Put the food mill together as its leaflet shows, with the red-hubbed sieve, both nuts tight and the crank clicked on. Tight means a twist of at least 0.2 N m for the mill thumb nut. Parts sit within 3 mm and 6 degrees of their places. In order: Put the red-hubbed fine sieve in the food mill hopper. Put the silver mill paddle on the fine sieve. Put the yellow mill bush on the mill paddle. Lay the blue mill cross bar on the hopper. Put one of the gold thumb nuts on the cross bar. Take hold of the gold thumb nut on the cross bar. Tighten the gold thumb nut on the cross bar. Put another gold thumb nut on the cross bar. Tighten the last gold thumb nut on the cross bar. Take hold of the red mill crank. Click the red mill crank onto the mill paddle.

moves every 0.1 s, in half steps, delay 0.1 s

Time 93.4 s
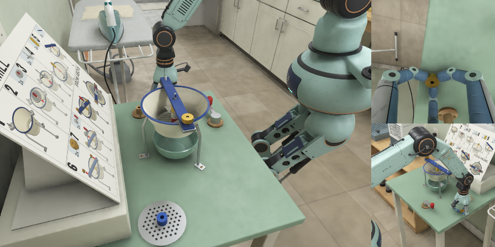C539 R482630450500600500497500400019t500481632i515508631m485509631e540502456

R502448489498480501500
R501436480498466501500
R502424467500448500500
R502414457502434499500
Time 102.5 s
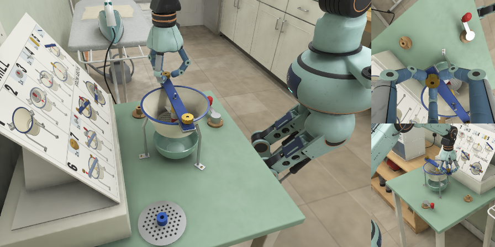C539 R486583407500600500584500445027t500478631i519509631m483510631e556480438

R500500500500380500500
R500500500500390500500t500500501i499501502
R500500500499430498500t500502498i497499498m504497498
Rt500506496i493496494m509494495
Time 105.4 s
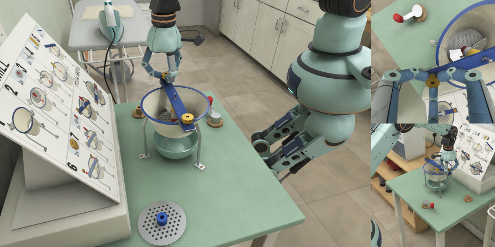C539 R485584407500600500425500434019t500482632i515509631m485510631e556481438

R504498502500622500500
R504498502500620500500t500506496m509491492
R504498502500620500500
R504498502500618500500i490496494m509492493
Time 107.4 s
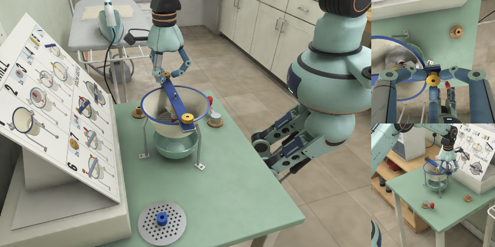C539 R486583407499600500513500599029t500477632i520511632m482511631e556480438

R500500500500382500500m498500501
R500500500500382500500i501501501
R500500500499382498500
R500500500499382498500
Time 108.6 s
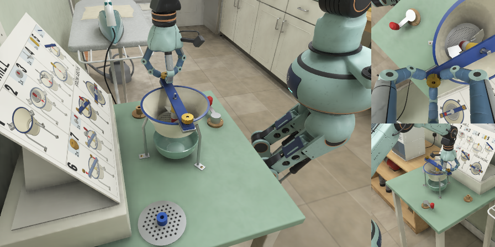C539 R486583407500600500445500416031t500476632i520511633m480512633e556480438

R500500500500380500500
R500500500500380500500
R500500500499382498500
R500500500499382498500
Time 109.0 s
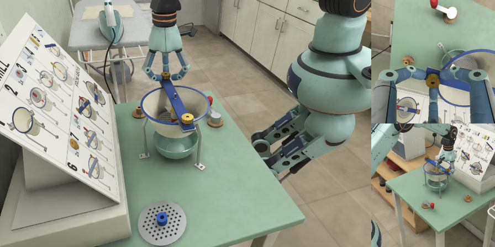C539 R486583407500600500531500405031t500476632i520511633m480512633e556480438

R500500500500380500500
R500500500498382501500
R500500500498382501500t500505500i495498500m504497500
R500500500500382500500
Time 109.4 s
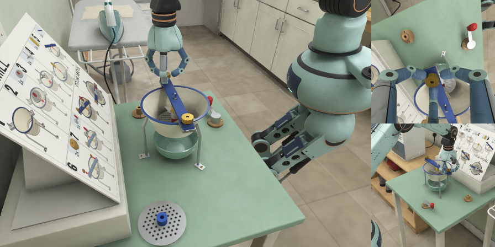C539 R486583407500600500594500466031t500477632i520511633m480512633e556480439

R500500500500408500500i495498500m504497500
R502500499500454500500t500500499i499499499m501499499
Rt500503497i495497496m506497496
Rt500507495i491494493m510495492
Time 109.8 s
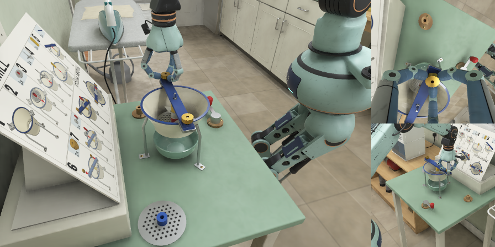C539 R486583407500600500598500518023t500479633i516509632m483509633e556480438

R500500500t500507496i493496495m508496495
R500500500500528500500t500508497i493496496m508496496
R500498500500576500500t500507497
R501498502500608500500
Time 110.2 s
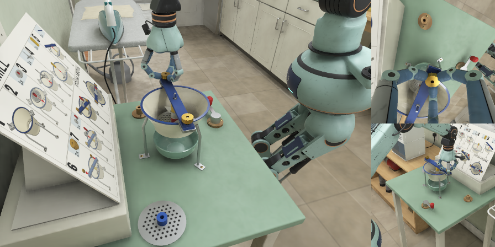C539 R486584407500600500600500502020t500480632i515509631m485509631e556481438

R501500502500618500500t500507496i492495495m508495495
R501500502500620500500t500508495i491494494m510494493
R501500502502618499500t500509495i490494493m511494493
R502498503502618499500t500510495i489493493m512494492
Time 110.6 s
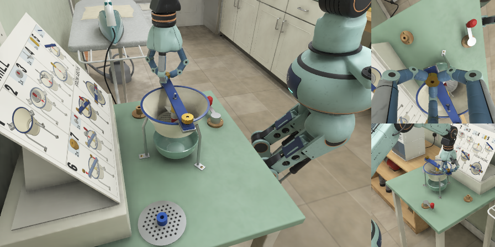C539 R485584407500600500565500424020t500481632i514508631m485508632e556481438

R502498503500618500500
R504500502501620502500m512493492
R504500502500620500500
R504498502500618500500t500507496i491493494m511493493
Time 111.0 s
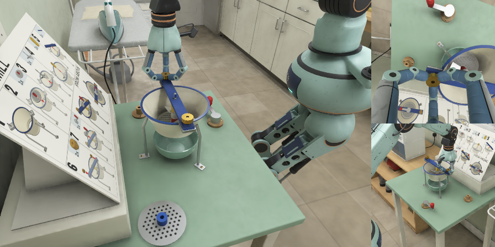C539 R485584407499600500482500402019t500482632i514509632m485509632e556481438

R504498502500620500500m510494493
R504500502500618500500t500506496i492493494m509494494
R504500502500620500500
R504498499500620500500t500505497i493494495m508494495
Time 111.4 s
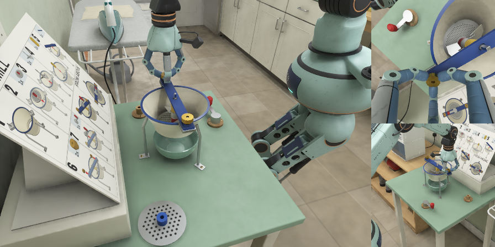C539 R485584407499600500412499453020t500482632i515509632m485509632e556480439

R504498499500620500500
R504500499500620500500
R503500501500618500500
R503500501500620500500
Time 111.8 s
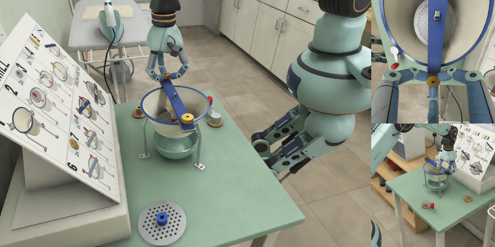C539 R485584407499600500408499540020t500482632i515509632m485509632e556481439

R504500499500618500500
R504498499500620500500
R502498499500622500500
R502500499500622500500
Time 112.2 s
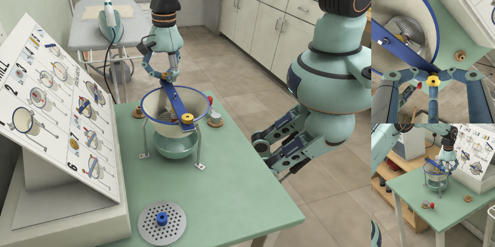C539 R485583407500600500474500597020t500481632i516509632m486509632e556480439

R502500499500618500500
R502498499502618499500
R502498499502620499500
R500500500501594502500t500503498i495498498m503498498
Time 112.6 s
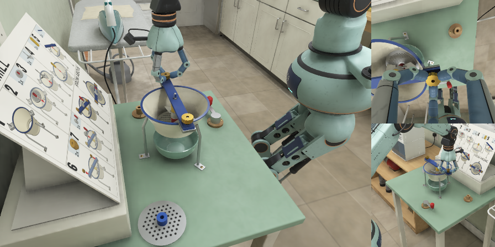C539 R486583407500600500559500581020t500481632i516508632m486508632e556481438

R501498502501544502500t500501500i499500500m501500500
R501498502500482500500t500498500i502501500m498501500
R500500500499426498500t500497500i504502500m497502500
R500500500500392500500t500497499m497502499
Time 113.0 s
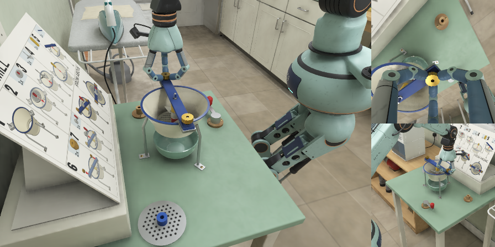C539 R486583407500600500570500571023t500479633i517509632m484509632e556480438

R500500500500382500500
R500500500500382500500i501501500m497502500
R500500500499382498500
R500500500499382498500
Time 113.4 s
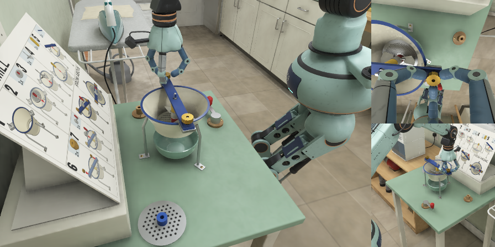C539 R486583407500600501490499599030t500477632i520511632m481511632e556480438

R500502500498382501500i500501500
R500502500498380501500
R500500500500380500500
R500500500500382500500
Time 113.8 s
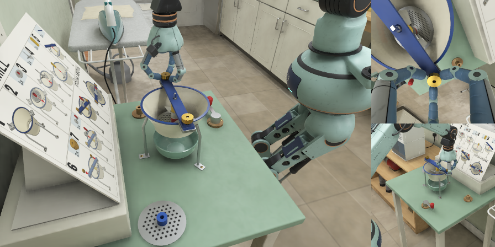C539 R486584407499600500416499555031t500476632i520512632m480512632e556480438

R500500500499380498500
R500500500499380498500
R500500500500382500500
R500500500500382500500
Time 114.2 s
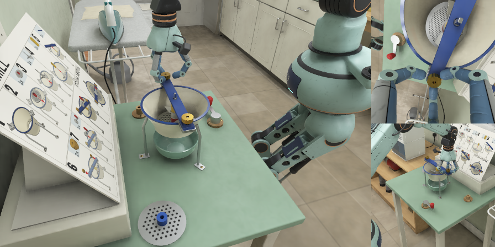C539 R486584407500600500405500468031t500476632i520512632m480512632e556480439

R500500500500382500500
R500500500500380500500
R500500500500380500500
R500500500500382500500
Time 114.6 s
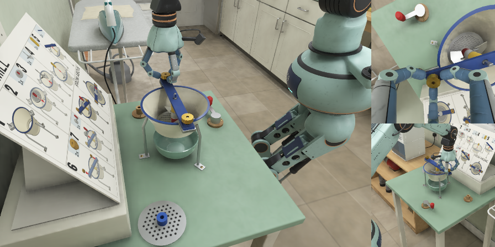C539 R486584407500600500466500406031t500476632i520512632m480512632e556480439

R500500500500382500500
R500500500500380500500
R500500500500380500500
R500500500500382500500
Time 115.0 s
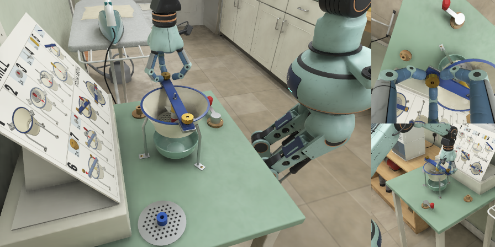C539 R486584407500600500552500415031t500476632i520512632m480512632e556480438

R500500500500382500500
R500500500500380500500t500505500i496497500m504497500
R500500500500380500500
R500500500499408498500i496497500
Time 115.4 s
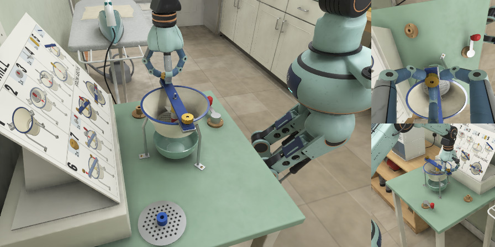C539 R486584407500600500599500487027t500478632i518511633m482511632e556480438

R500500500499456498500t500500499i499500499m501500499
Rt500503497i495498496m505497496
Rt500507495i491495493m509495493
Rt500509495i489493492m511494493
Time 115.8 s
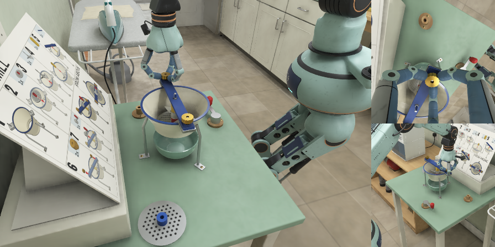C539 R486584407500600500598500518021t500480631i515509631m484509631e556481438

R500498500501528502500t500510496m511494494
R500498500501576502500t500509496
R500498500500608500500i489493493m510493493
R501500502500618500500m510492493
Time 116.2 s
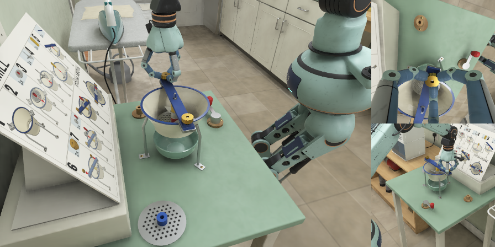C539 R486584407500600500598500481020t500481632i515508631m485510631e556481438

R501500502501618502500
R501500502501620502500
R501500502500620500500
R501498502500620500500
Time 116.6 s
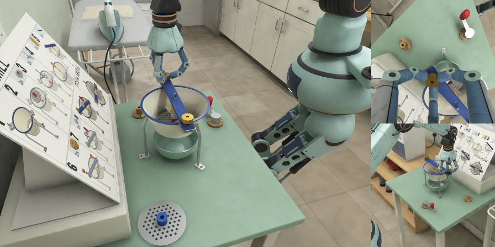C539 R486584407499600500547501412019t500481632i513509631m485509631e556480438

R501498502500620500500
R502498503500618500500
R502498503500620500500
R502498503500618500500
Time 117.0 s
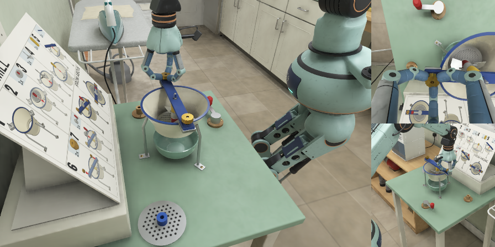C539 R485584407499600500461500408019t500482632i513509631m485510631e556481438

R502498503500620500500i491492493
R504498502500620500500
R504498502500622500500t500507496i492492494m508492494
R504498502500622500500
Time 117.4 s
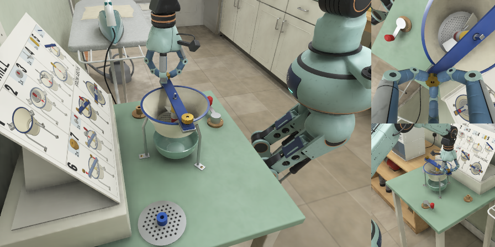C539 R485584407500600500404500474019t500482632i514509631m486510631e556481438

R504498502500618500500
R506498501500620500500i492493494
R506498501500618500500t500506496m507492494
R506498501500620500500i493493494
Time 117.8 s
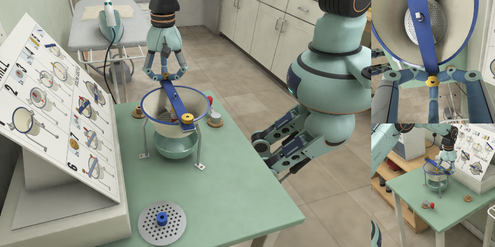C539 R485584407500600500420500560019t500482632i515509632m486510631e556481438

R504498499501618502500
R504498499501620502500m506492495
R504498499500620500500i491494494m506492494
R503498498500620500500t500508495i490494494m507491494
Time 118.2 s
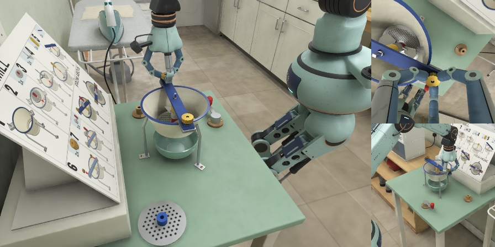C539 R485584407499600500497500600019t500481632i515508631m486509631e556481439

R503498498502618499500
R503498498502618499500i490493493m507491493
R502498499500592500500t500504498i495496497m504496497
R502498499501542502500t500501500i500500501m501500500
